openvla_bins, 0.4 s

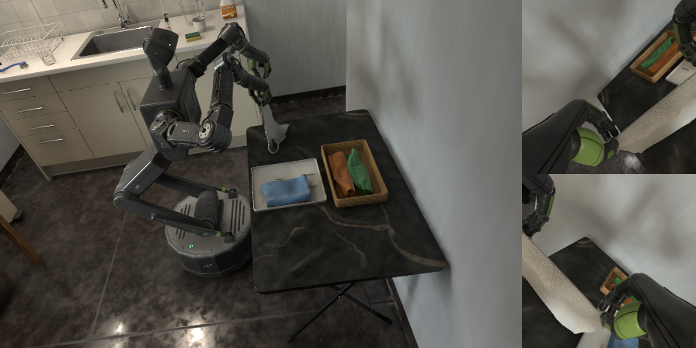R 0 -280 1443, 15 74 66, 97 -22 3, 0, tips 16 40 123, 24 55 126, 6 55 124, -10 43 56, -22 42 51. L 4 -422 1597, 14 74 66, -98 1 20, 2, tips 17 -39 123, 24 -55 125, 7 -55 124, -10 -43 56, -22 -42 51. Base. Camera 1029, -15 -73 -66

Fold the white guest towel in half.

120 104 106 128 128 128 0 128 128 128 128 128 128 128 128 128 128 128 128 128 128 128 121 104 106 128 128 128 0 128 128 128 128 128 128 128 128 128 128 128 128 128 128 128 128 128 128
